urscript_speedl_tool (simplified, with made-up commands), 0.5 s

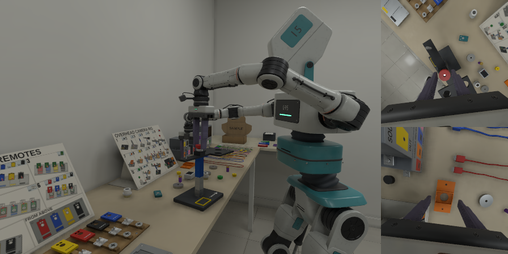R -9 369 1424, 0 100 0, 92 0 -40, 86. L 39 191 930, -3 100 -4, -54 2 84, 44. Base. Camera 429, 0 12 99, 100 0 0

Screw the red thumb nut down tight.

right: speedl(in_tool([0.000, 0.000, 0.000, 0.00, 0.00, 0.00]), a=5)
right: rq_move(84)
left: speedl(in_tool([0.001, 0.000, 0.001, 0.00, 0.00, -2.00]), a=5)
left: rq_move(197)
set_base([0.000, 0.000, 0.000])
